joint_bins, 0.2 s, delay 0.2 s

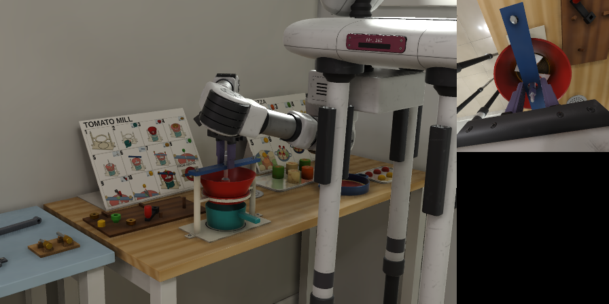R joints -92 104 74 138 68 90 43, 527 99 192, 0 -1 -100, 100 -2 0, 32. Torso joints 686. Base. Camera -654 1184 622, 71 -66 -24, -68 -74 1

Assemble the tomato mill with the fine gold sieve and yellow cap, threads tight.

128 128 128 128 128 128 128 124 128 128 128 128
